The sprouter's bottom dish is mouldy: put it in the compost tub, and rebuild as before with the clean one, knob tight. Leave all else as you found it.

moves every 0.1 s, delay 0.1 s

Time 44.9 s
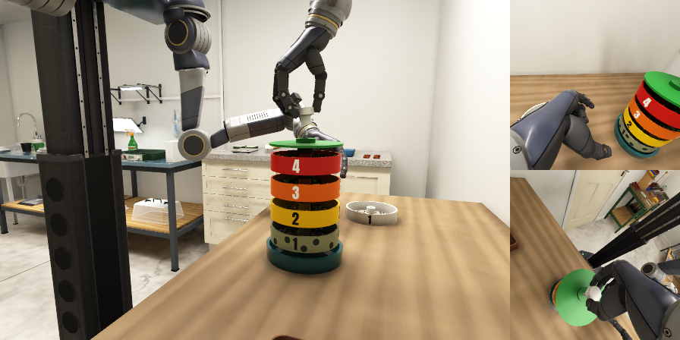C509 R522494393522597498403523507024t515529623i521567625m504568626r488562622l472565610e479438349 L538532434474571434407500537053t515500624i515407625m506456574r490460566l479461560e454517476

R478494472501526500500t504526490i499482494 Lt501486483i501513483
R472499463501530501500e466501453 L498496498502500499500i500503493
R469502459501533501500e460503453 L497492497505500498500t500497492i501503495
R469506459501534501500e455505456 L496485495508500497500t499499499i500501499
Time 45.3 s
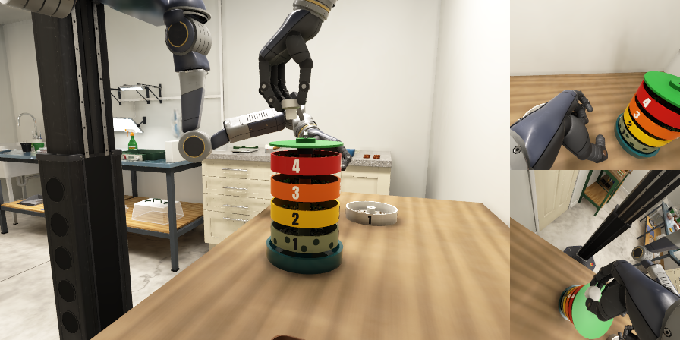C509 R512492380519598489414522546024t515529623i522567625m504568626r488562622l472565610e469436334 L538531433474572436407500537031t517485609i516421610m506456574r490460566l479461560e454518476

R470512461501534501500e450507460 L496477493512500495500t499493500i501509496m500500498r500499498l500500498
R473519464501535500500 L496472492515500493500t500497499i500502500m500500499r500499500l501500500
R476526467501536500500 L495471492516500493500t501490496i501508497m500500498r500499498l500500498
R478533470501535501500 L495471492516500494500t500503498i499496500m500500501r500500501l500500501
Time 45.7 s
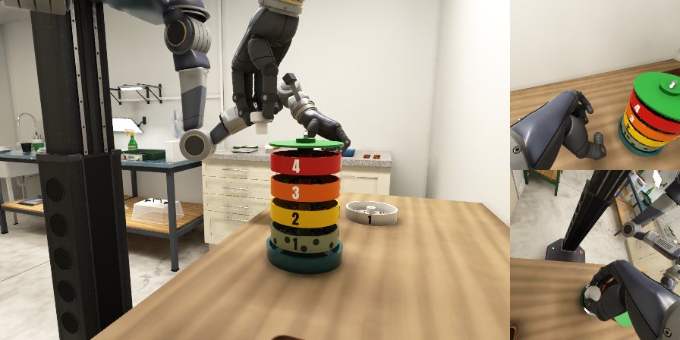C509 R500499363511598483450520584024t515529623i522567625m504568626r488562622l472565610e447439316 L537521431481585451407501537024t516481608i516426608m506456573r490459565l479461559e456518475

R481538473501534500500 L495472492516500494500
R483540476500533500500 L495472492516500494500i499494501
R483541477500532500500e459520494 L495472491516500493500m500500501
R483541478501532499500e458519497 L494473487516500493500
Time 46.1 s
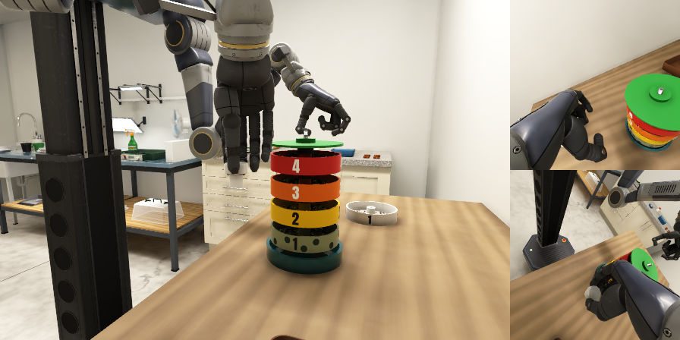C509 R491516350501598481499519598024t515529623i522567625m504568626r488562622l472565610e426450308 L536509428490596474407500537028t516483607i516423607m506456574r490460566l478461560e465516470

R483541477501533499500e458519500 L491475482516500494500
R483541477501532500500 L488479474514500495500
R483541477501532500500 L484486465511500496500
R485538479500530499500 L483493463507500497500
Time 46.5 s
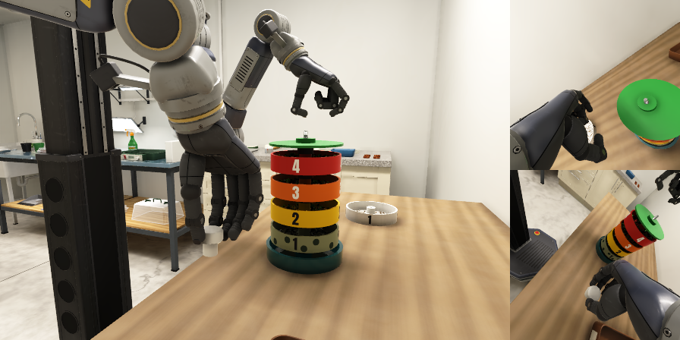C509 R484535340492598485547517587024t515529623i522567625m504568626r488562622l472565610e408458308 L532499418498600496407500537029t516484607i516422608m506456574r490459566l478461560e475512461

R486533482500526499500e475514508 L485499466
R489525487500520500500t504526491 L488503474
R493515492500513500500 L492503484
R496508496500507500500 L496501492
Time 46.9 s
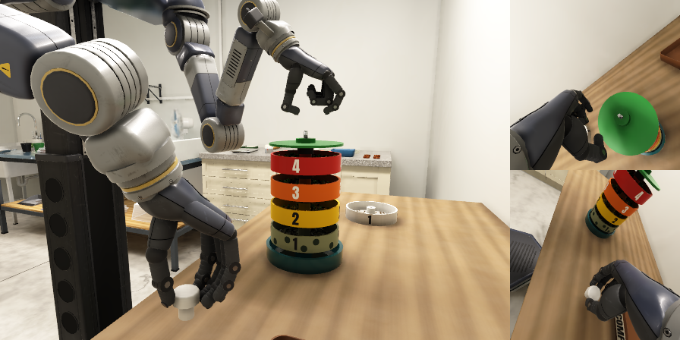C509 R478549332487599489575516564024t516529624i522567625m504568626r488562622l472565610e397465312 L526499404500600501407500537029t516484607i516422608m506456574r490459566l478461560e476509454

hold
L499500501
hold
hold
hold
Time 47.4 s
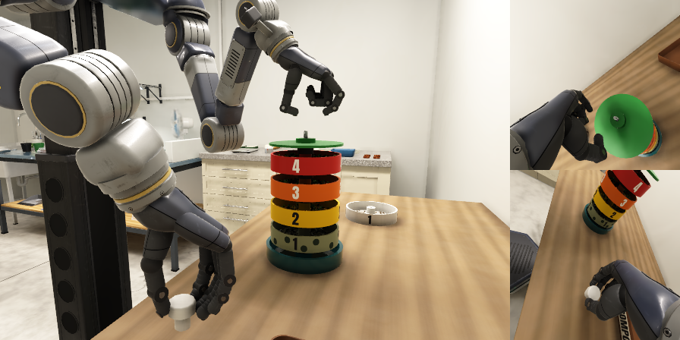C509 R478550331487599490577516561024t517529624i522568625m504568626r488562622l472565610e395466312 L525499403500600500407500537029t516484607i516422608m506456574r490459566l478461560e476509453

hold
R501499502 L500500503
hold
R500499502
hold
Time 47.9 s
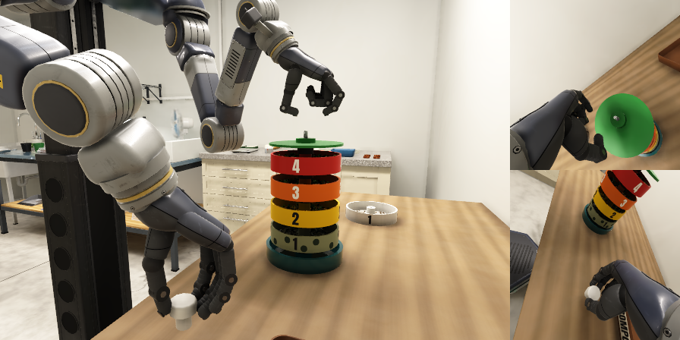C509 R478550331487599490577516561024t517529624i522568625m504568626r488562622l472565610e395466312 L526499403500600500407500537029t516484607i516422608m506456574r490459566l478461560e476509453

hold
R499505501 L498502498
R499511502 L496505493
R499515502 L494509489
R499517501 L493511486
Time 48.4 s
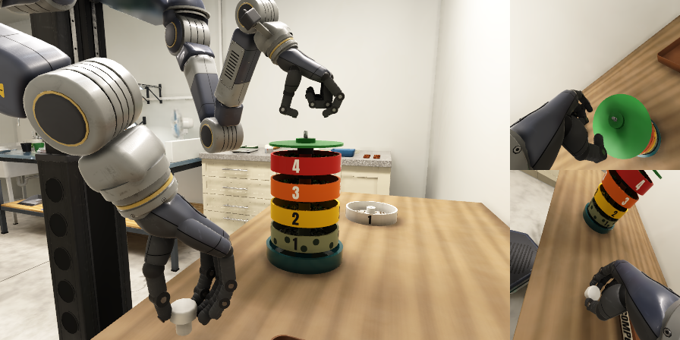C509 R478553332487599490577516561024t517529624i522568625m504568626r488562622l472565610e395468313 L525500401500600500407500537029t516484607i516422608m506456574r490459566l478461560e476509453

R499513502 L494512489
R500508501e503502500 L496512494
R500503502 L498512497
R499500502499501500500 L498513499
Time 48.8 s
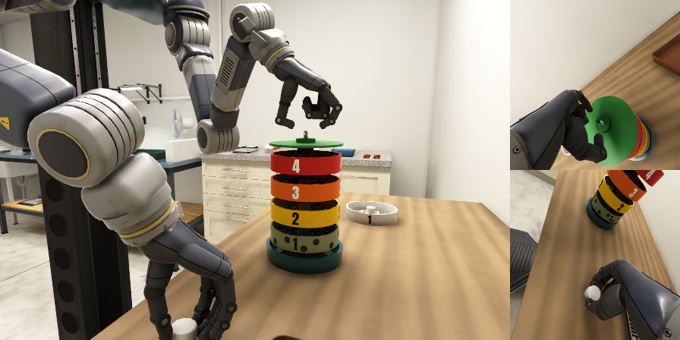C509 R478559332487599490577516561024t517529624i522567625m504568626r488562622l472565610e397471314 L523506396500600501407500537029t516484607i516422608m506456574r490459566l478461560e473510454

R499500501t502525490 L499512500
R499500501500500500500 L499509500
L499505501
L499501501
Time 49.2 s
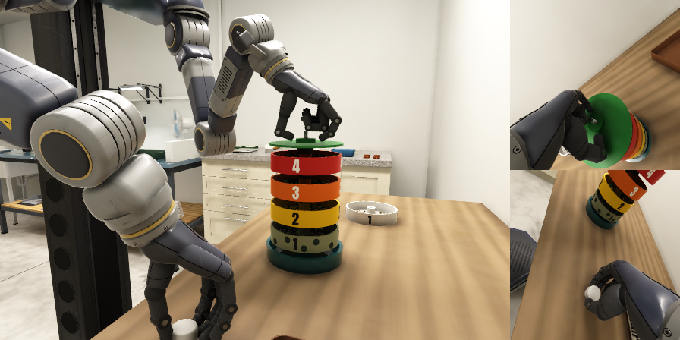C509 R478559332487599489578517561024t517529624i522567625m504568625r488562622l472565610e397471314 L522511395500600500407500537029t516484607i516422608m506456574r490459566l478461560e471512456

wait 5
Rt500513496i499490497m500495498 L499501501t501495500i501505500
Rt500499500i500499500m500499500 L499502501
Rt500499500i500502500m500502500r500502500l500502500 L499502502
Rt500498500i500503500m500503500r500503500l500503500 L500502502t500497500i500505500
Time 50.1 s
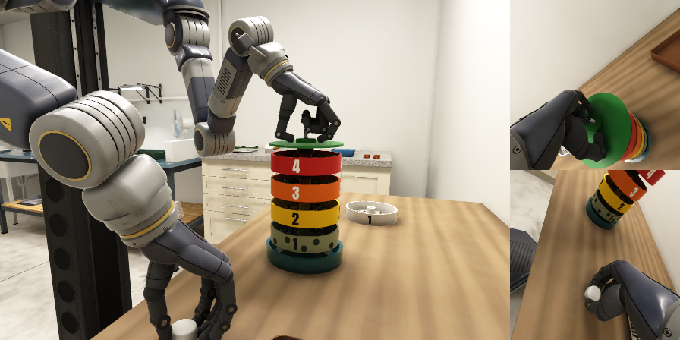C509 R478559332487599490578517561025t516528624i521568625m504568625r488562622l472565610e397471314 L522512395500600500407500537024t516481607i517426607m506456574r490459566l478461560e471512457

Rt500498500i500504500m500504500r500505500l500505500 Lt500498500
Rt500491500i500508500m500508500r500512500l500512500 Li500505501
Rt499490500i500508500m500508500r500512500l500513500 Lt500502500i500500501
R500499501i500505500m500505500r500510500 Lt500498499i500503499m500500499r500500499l501500499
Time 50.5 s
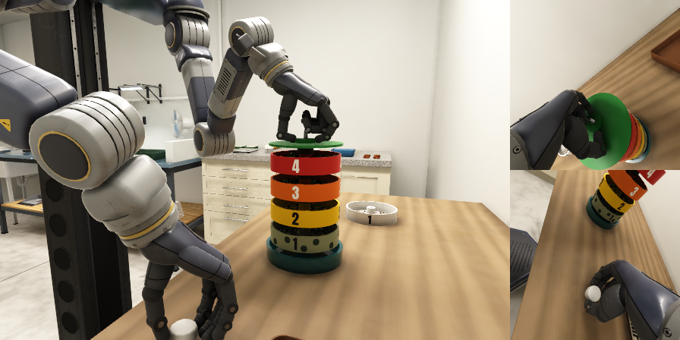C509 R478559332487599490578517561034t516524624i522573626m504573626r488568622l472570610e397471314 L522512395500600500407500537020t516479606i517430607m506456574r490459566l478461560e471512457

Ri499501500 Lt501494499i501506498m500500497r500500497l501500497
Lt501491498i501508497
Rt500500501 Lt501493498m500500497r500500497
Lt501491498i502509498m500500497r500500497l501500498
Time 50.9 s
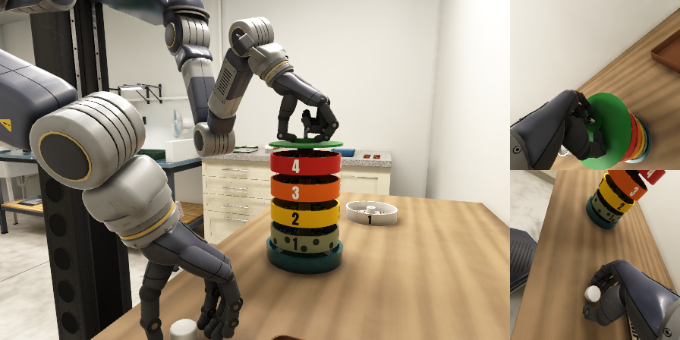C509 R478559332487599490578517561046t515516624i521577626m504578626r488577622l472580610e397471314 L522512395500600500407500537018t516478606i517431607m506456572r490460563l479461557e470512457

L499500502m500500497l501499498
L499498502m500500497r500500497l500500498
L499493501m500500497r500500497l500500498
L499486501500501500500
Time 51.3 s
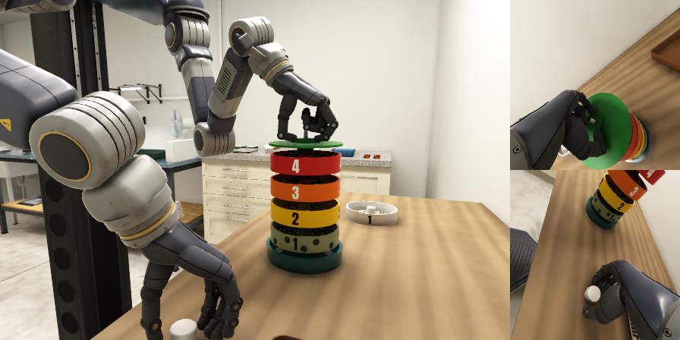C509 R478559332487599490578517561046t515516625i521577626m504578626r488577622l472580610e397471314 L522512395500600500407500537018t517477607i518431608m506456569r490460561l479460555e471512457

L499475502i501510496m500500497r500499497l500499498
R499498501 L500467506500502500500
R499494501 L503470519500507500500m500500497l500499498
R500487502 L506478534500512500500
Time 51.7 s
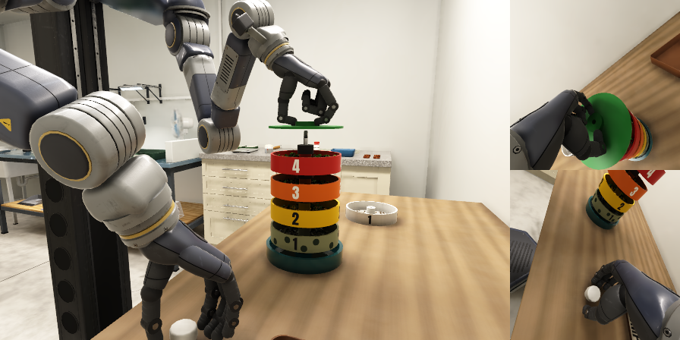C509 R478559332487599490578517561046t515517625i521577626m504578626r488577622l472580610e397471314 L522502396500600500408500539018t517477607i518431608m506456565r490459557l479460553e475509452

R500477503 L508489544500515500500m500499498r499499499l500499499
R501469503501502500500 L509497548500517500500
R508464508505507499500e499484495 L508501548500518500500
R514462514509513499500 L508503548500518500500
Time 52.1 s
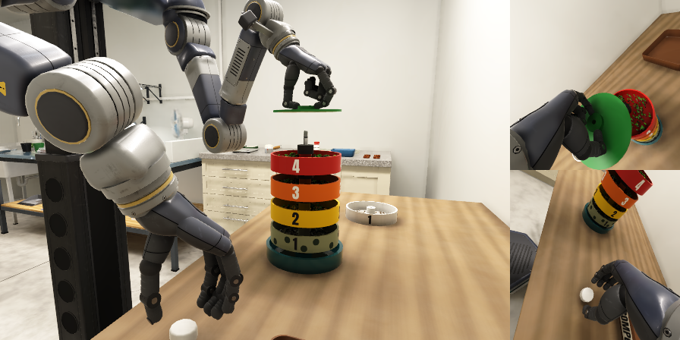C509 R478550332487599490578516560046t515517625i521577626m504578626r488577622l472580610e395467312 L526496413500600500418500558018t517477607i518431608m506455563r490458556l478459551e477510458

R519461519512518499500 L509509548500518500500
R523461522514520499500 L509515548500517500500
R524460523515521499500e506493497 L508523545500515500500
R524460524516522499500e506491496 L507530542500514500500
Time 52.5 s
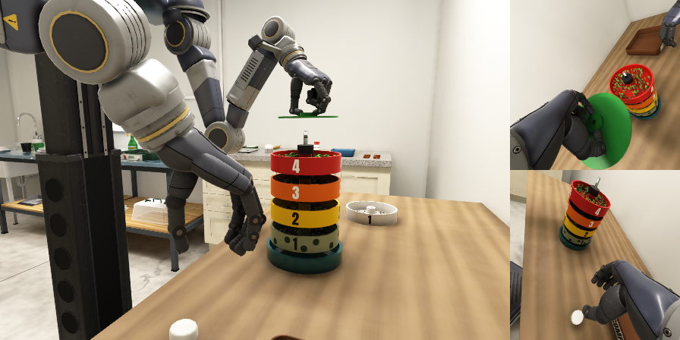C509 R487533340489599511591506540046t515517625i521577626m504578626r488577622l472580610e395462311 L530500434500600500437500578018t517477607i518431608m506455563r490458556l478459551e476513467

R523461523516522499500e506490496 L506535537501512500500
R523461523515522499500 L506539533501510500500
R523461523515522499500 L506541531500509500500
R522463525515522499500 L505542531500508500500
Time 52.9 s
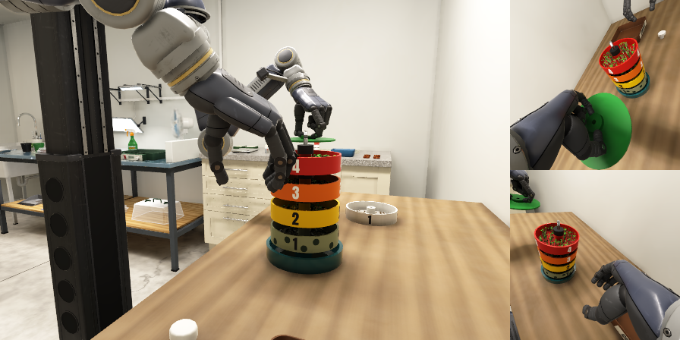C509 R498515351498593536600499509046t515517625i521577626m504578626r488577622l472580610e398457309 L533516450500600500452500588018t517477607i518431608m506455563r490458556l478459551e468516474

R523467529514521499500 L505542531501508500500
R523472533512519499500 L505542530501509499500
R522481538509516499500 L505542530500509499500
R520490542506512499500 L505541530500508500500
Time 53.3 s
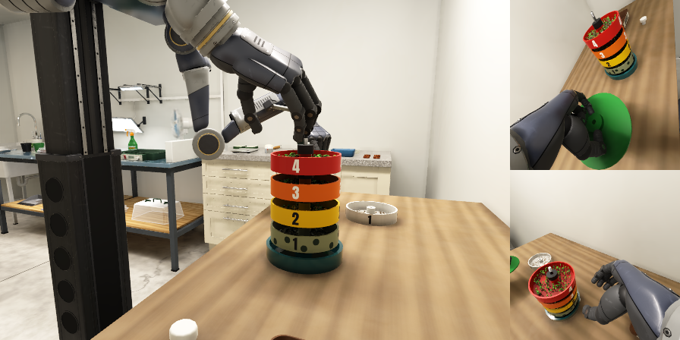C509 R509500364513584552597499478046t515517625i521577626m504578626r488577622l472580610e406452307 L535535464500600500464500593018t517477607i518431608m506455563r490458556l478459551e463517477

R517497540503509499500 L505537527500507500500
R514502535501506500500e538521508 L504530522500506499500
R510503526501504500500e529513507 L502520515501505499500
R505502515 L500512509
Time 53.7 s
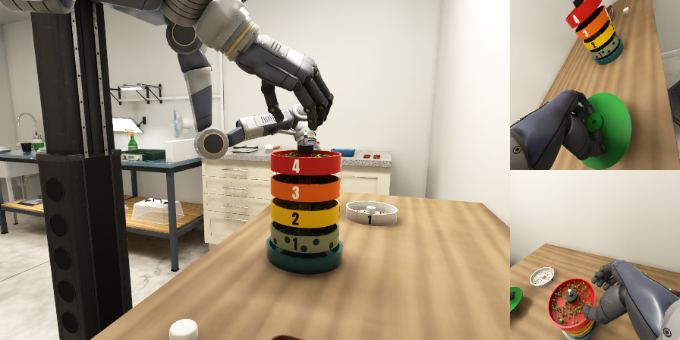C509 R517498382521581554593500465046t515517625i521577626m504578626r488577622l472580610e423460310 L537551475500600499475501597018t517477607i518431608m506455563r490458556l478459551e465517478

R501500507 L499505504500501500500
hold
hold
hold
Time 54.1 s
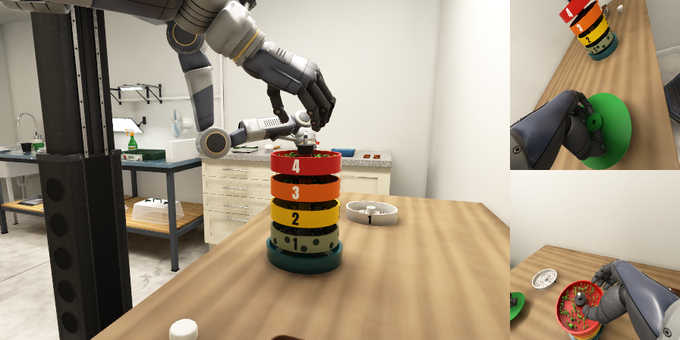C509 R519498386522581555593500463046t515517625i521577626m504578626r488577622l472580610e428462311 L538555478500600500477500597018t517477607i518431608m506455563r490458556l478459551e466516478

R499500500
hold
R498501500 L500499500
hold
R498500500
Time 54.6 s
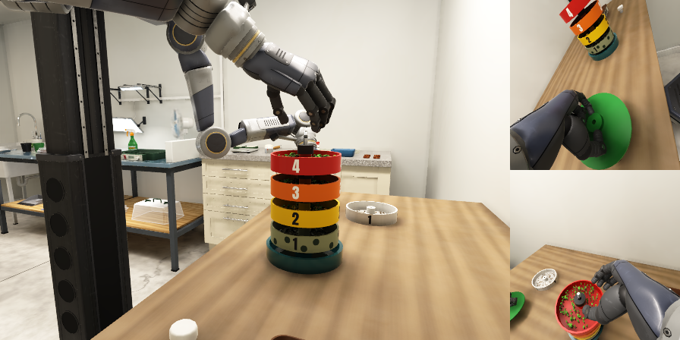C509 R519499386522581555593500463046t515517625i521577626m504578626r488577622l472580610e428462311 L538555477500600500477500597018t517477607i518431608m506455563r490458556l478459551e466516478

hold
L499499500
hold
Rt499499500i500502500m500499499
Rt499493501i499509501m500489495r500495498l501498500
Rt500483501i497519501m501474480r500480487l503483497
Rt500476499i495524499m502468460r502464465l506464482
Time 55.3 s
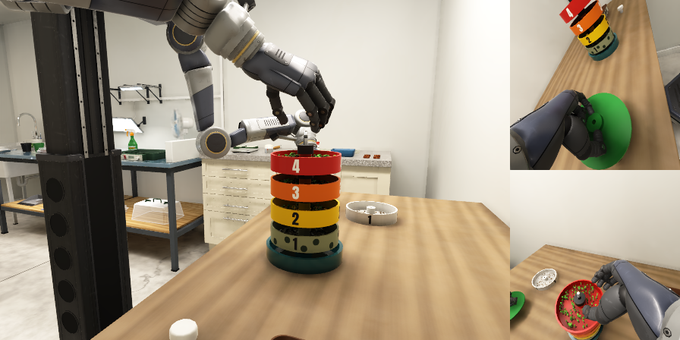C509 R519499386522581555593500463048t515515625i521580626m504575624r488577622l472580610e427463311 L538555477500600500477500597018t517477607i518431608m506455563r490458556l478459551e466516478

Rt500478497i495519497m502479461r502470455l506461460
Rm501492471r502484459l504477454
Rl501494469
Rm500499494
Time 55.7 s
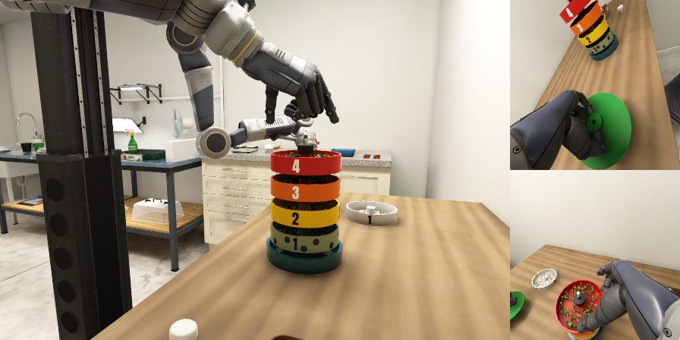C509 R519499386522581555593500463070t515490623i515604624m506544581r490540576l479538573e427463311 L538555477500600500477500597018t517477607i518431608m506455563r490458556l478459551e466516478

Rm500499497l500501497
Rr500500499
R499500501t500511502i500495502m500500499 L499501500
R500502503t500517502i500489502 L499504500
